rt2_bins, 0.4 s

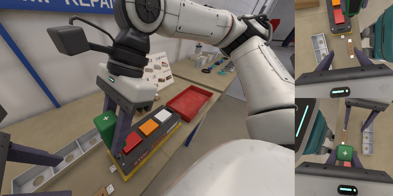R 295 -50 248, -5 38 -92, 99 15 0, 42. L 321 84 181, 4 -29 -96, -99 -15 0, 84. Base. Camera 142 -49 473, 65 -45 -61, -57 -82 0

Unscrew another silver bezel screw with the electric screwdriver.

0 128 128 120 128 128 128 190 128 128 128 128 128 128 88 128 128 128
